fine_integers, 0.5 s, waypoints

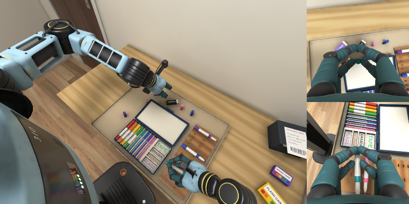R 332 -142 866, -13 69 -72, 96 27 9, 0, tips 19 -6 131, 19 7 131, -19 12 132, -19 -14 132. L 515 102 939, 57 -1 -82, 1 -100 1, 0, tips 19 4 131, 19 -8 131, -19 -12 131, -19 14 131. Base. Camera 225 -176 1431, 35 43 -83, 75 -67 -3
33158,-14162,86631,-14668,-20173,-6986,0,1858,-563,13074,1857,703,13079,-1857,1156,13175,-1857,-1394,13168,51522,10174,93923,29878,255,9364,0,1857,446,13093,1857,-830,13083,-1857,-1225,13122,-1857,1383,13103,0,0,0

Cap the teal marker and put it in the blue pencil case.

32953,-9993,87355,-9180,-27966,-5849,0,1858,-298,12958,1857,277,12873,-1857,458,12855,-1857,-577,12866,46772,4448,96615,26287,-8656,7710,0,1857,105,12926,1857,-413,12904,-1857,-598,12902,-1857,750,12895,-22,4,-1
